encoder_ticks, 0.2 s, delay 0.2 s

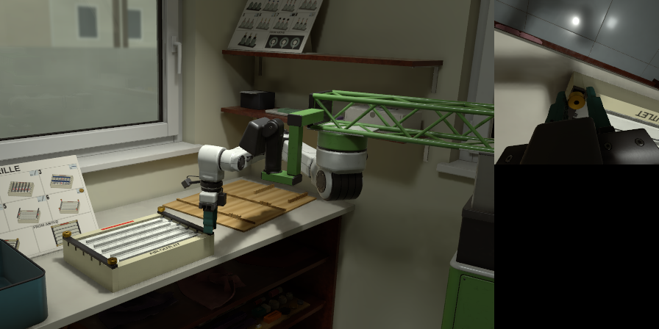R joints 41 94 -85 138 95 -89 -103, 695 129 95, 1 2 -100, -34 94 2, 31. Torso joints 265. Base. Camera -187 1331 678, 51 -82 -25, -84 -54 3
2514,3113,1076,3620,3132,1032,881,31,265,0,0,2048

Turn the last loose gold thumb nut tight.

2512,3097,1081,3619,3127,1016,326,31,267,0,0,2048
